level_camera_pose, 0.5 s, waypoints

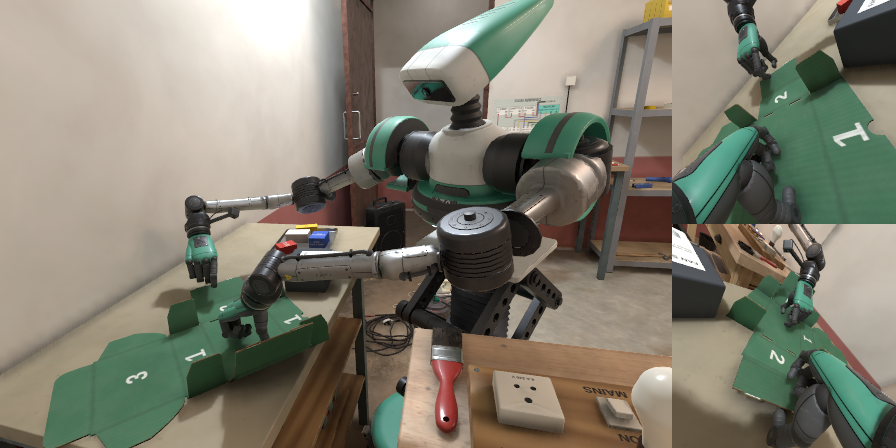R -345 429 856, 5 99 -10, 37 -11 -92, 29, tips 17 17 107, 16 78 107, 6 43 75, -10 40 66, -21 39 60. L -200 457 641, -1 100 0, 77 0 -64, 29, tips 16 -16 107, 16 -77 107, 6 -44 74, -10 -40 66, -21 -39 60. Base. Camera 456, -2 31 95, 100 6 0
R414607464505599490537489408029t500500500i500500500m500500500r500500500l500500500 L450614410499600500577500436029t500500500i500500500m500500500r500500500l500500500 B500500500

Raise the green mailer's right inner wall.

R419607454511596474535472411029t500499500r500500499 L450617410500600501576501436032t501502501i499498501r500501500
